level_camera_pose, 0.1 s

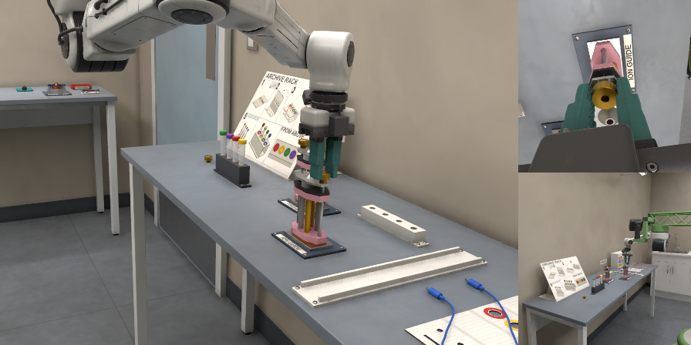R 133 282 1012, 0 100 0, -87 0 -49, 24. Base. Camera 1277, 1 27 96, 100 -3 0
R533571503500600500413500451024 B500500500

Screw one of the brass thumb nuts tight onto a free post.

R533570503500600500413500451039
